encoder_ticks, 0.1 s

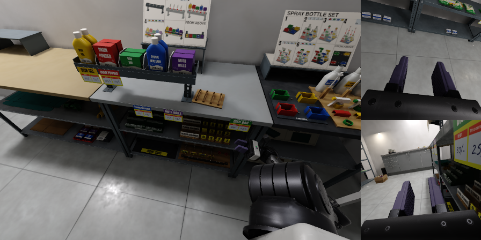R joints -45 14 58 79 -23 83 65, 63 -602 702, 95 16 28, 17 -99 0, 28. L joints 53 117 -106 118 8 -68 -34, 130 758 803, 6 88 -46, 99 1 13, 44. Torso joints 199. Base. Head -69 46. Camera 189 -75 1350, 25 -65 -72, -93 -36 0
1540,2206,2706,2942,1791,2995,2792,28,2646,3384,847,3388,2143,1276,1658,44,199,0,0,2048,1264,2569

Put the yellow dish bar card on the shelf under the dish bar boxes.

1568,2273,2711,2849,1800,3019,2798,28,2646,3383,846,3387,2142,1276,1660,44,200,0,0,2048,1266,2569
